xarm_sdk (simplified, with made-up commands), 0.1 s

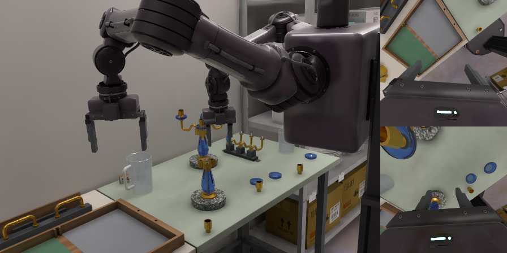R 456 -121 165, 0 0 -100, -79 -61 0, 60. L 440 361 317, 0 0 -100, -84 -55 0, 110. Base. Camera -225 970 638, 57 -77 -30, -81 -58 -6
right.set_servo_cartesian([456.3, -121.4, 165.3, -179.9, -0.1, -52.2])
right.set_gripper_position(460)
left.set_servo_cartesian([440.2, 360.8, 317.0, 179.8, 0.0, -56.7])
left.set_gripper_position(850)
base.move(0.0, 0.0, 0.0)

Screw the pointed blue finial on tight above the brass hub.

right.set_servo_cartesian([456.4, -123.5, 165.0, -179.9, 0.0, -52.2])
left.set_servo_cartesian([440.4, 358.3, 317.9, 179.9, 0.1, -56.8])
base.move(5.1, -26.2, 5.2)
